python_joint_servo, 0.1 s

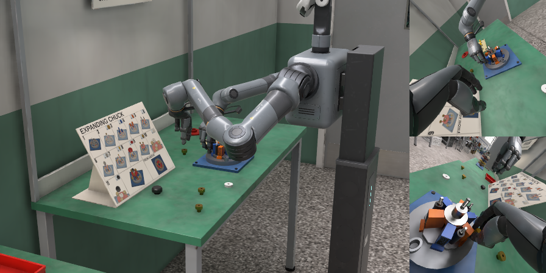R joints 47 53 -62 107 89 -45 -34, 510 -38 60, 0 11 -99, 11 99 10, 6, tips 16 36 123, 25 59 125, 6 58 124, -14 43 56. L joints 13 60 -8 123 86 -78 -31, 482 222 173, 0 0 -100, -34 94 0, 26, tips 16 -25 124, 25 -68 125, 6 -68 125, -13 -40 67. Torso joints 697. Base. Camera -498 1934 813, 44 -84 -31, -89 -46 0
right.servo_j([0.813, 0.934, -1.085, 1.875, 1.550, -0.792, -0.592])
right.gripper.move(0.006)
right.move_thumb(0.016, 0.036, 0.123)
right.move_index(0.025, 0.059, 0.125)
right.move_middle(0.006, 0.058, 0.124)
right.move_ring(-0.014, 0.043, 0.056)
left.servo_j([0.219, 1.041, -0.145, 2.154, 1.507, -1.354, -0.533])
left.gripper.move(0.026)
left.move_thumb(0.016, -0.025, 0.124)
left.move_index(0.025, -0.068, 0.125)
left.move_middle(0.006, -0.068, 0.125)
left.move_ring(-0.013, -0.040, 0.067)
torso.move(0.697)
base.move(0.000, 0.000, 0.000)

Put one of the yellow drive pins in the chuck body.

right.gripper.move(0.007)
right.move_thumb(0.017, 0.035, 0.123)
right.move_index(0.025, 0.060, 0.124)
right.move_middle(0.006, 0.060, 0.124)
right.move_ring(-0.013, 0.042, 0.056)
left.move_thumb(0.016, -0.026, 0.124)
left.move_middle(0.006, -0.069, 0.124)
left.move_ring(-0.013, -0.040, 0.066)
